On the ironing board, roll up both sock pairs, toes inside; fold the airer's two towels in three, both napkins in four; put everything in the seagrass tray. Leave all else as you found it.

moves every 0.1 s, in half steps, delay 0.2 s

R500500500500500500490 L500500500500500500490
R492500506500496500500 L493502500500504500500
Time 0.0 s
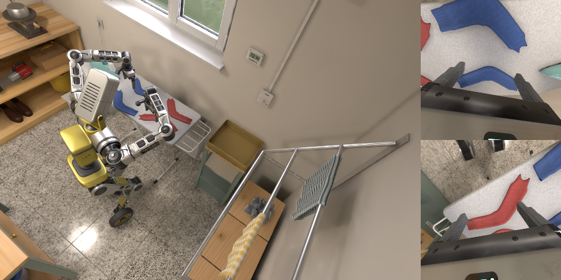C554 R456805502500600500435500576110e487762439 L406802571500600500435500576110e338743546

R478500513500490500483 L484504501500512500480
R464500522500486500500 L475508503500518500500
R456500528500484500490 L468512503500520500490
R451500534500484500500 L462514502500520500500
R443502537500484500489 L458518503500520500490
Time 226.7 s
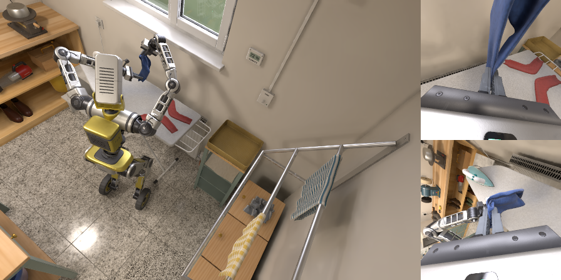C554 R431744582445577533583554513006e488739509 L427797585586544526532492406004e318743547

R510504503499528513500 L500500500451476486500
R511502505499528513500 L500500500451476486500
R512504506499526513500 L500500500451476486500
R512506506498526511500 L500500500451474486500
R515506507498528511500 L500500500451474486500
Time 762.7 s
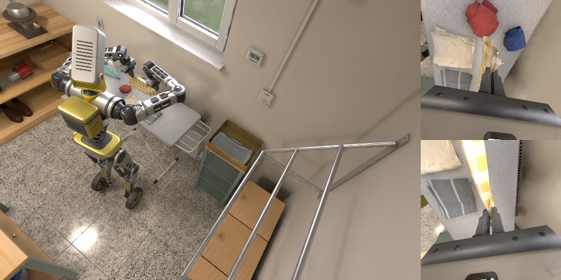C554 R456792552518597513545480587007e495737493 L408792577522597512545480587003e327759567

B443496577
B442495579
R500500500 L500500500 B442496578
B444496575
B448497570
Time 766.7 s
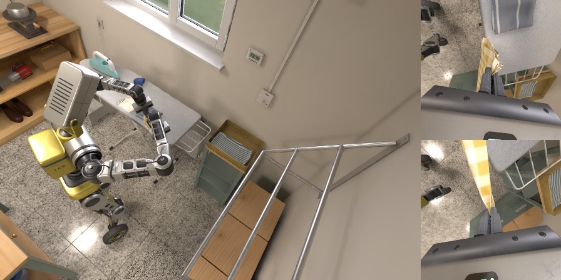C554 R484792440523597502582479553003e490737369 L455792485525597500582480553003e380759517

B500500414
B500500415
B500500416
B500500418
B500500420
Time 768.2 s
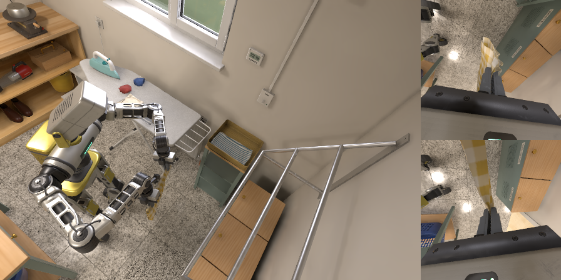C554 R478792342517597484594479473003e428737291 L493792393516597481594479473003e467759470

B500500461
B500500466
B500500471
R501500502 L500500503 B500500476
B500500481
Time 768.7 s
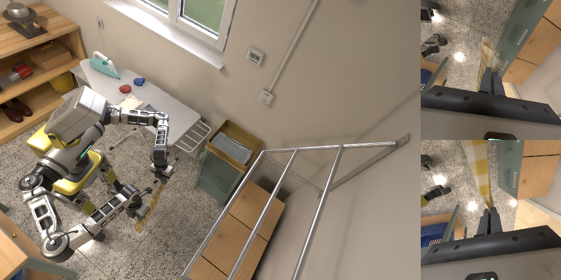C554 R468792326514597482589479458003e411737283 L491792374513597479589479459003e477759455

B500500487
B500500492
hold
B504500505
B510500514
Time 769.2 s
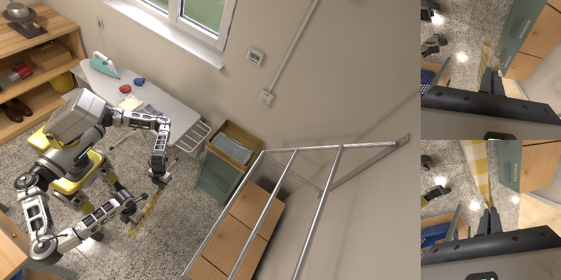C554 R463792320513597481586479453003e403737281 L489792367511597478586479453003e481759448

L503500500 B516500524
R504502502 L504502502 B522500533
B528501542
R501500502500498500500 L501500502 B534502550
R503500500 B538502558
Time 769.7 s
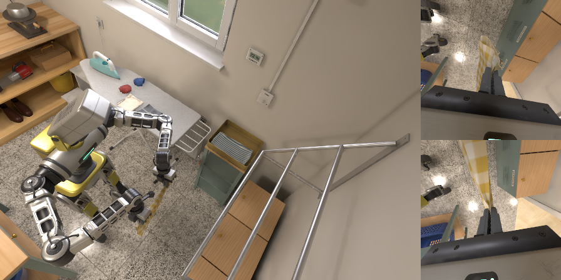C554 R474792324514597482589479458003e416737281 L496791372513597479589479459003e483759453

B543502565
L501500502 B546503570
R501500502 B550504575
B552504579
B554504581
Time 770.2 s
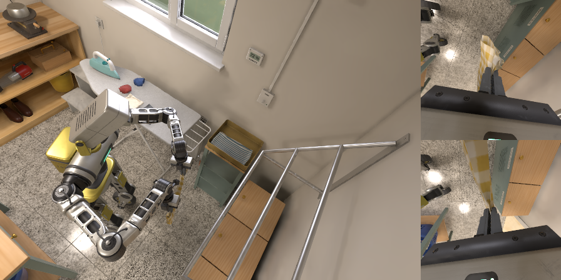C554 R507791341518597486596479479003e461737287 L519791394517597482596479479003e488759469

B555504582
B555504583
L498500501500498500500 B554504583
L498500501 B553504581
B551504577
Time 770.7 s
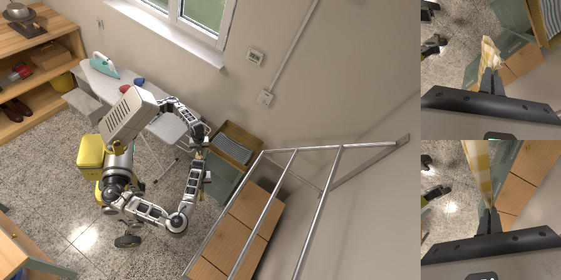C554 R546792376521597492597479509003e517737310 L541791429522597488597479508003e489759492

B548504573
B545503568
B541502562
B537502555
B531501547
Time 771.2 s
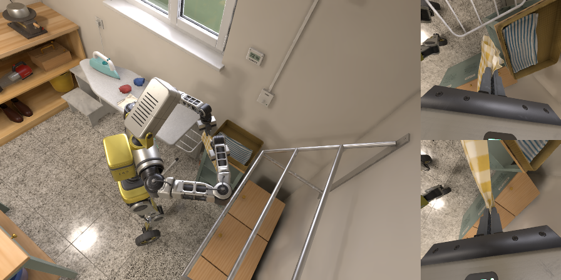C554 R571792418523597498591479536003e561737347 L551792468524597495591479536003e484759514

B526501539
L500498497 B520501530
R500500497 B514500521
R500500497 B507500511
hold
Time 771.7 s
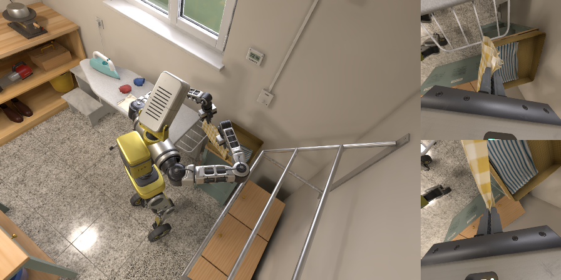C554 R579792445523597502584479550003e582737373 L552792491525597499584479550003e478759525

hold
hold
L502500499
L502500499500502500500
L500500500
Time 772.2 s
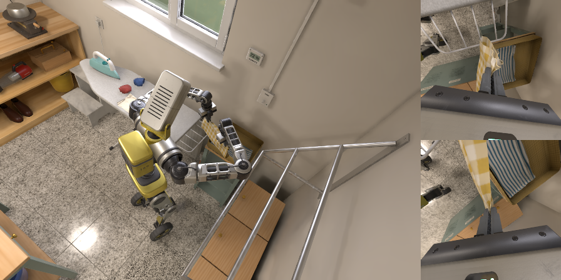C554 R580791448523597502583479552003e584737376 L552791493525597499583479552003e477759526

hold
hold
hold
hold
hold
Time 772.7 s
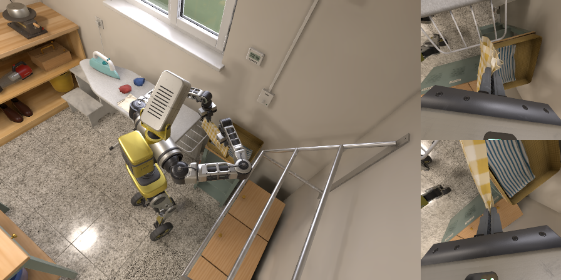C554 R580792448523597502583479552003e584737376 L552791493525597499583479551003e477759526

hold
hold
R513500501498496501500 L508498497498496501500
R526498502498494501500 L514498495498492501500
R538498502498492504500 L521498492500490503500
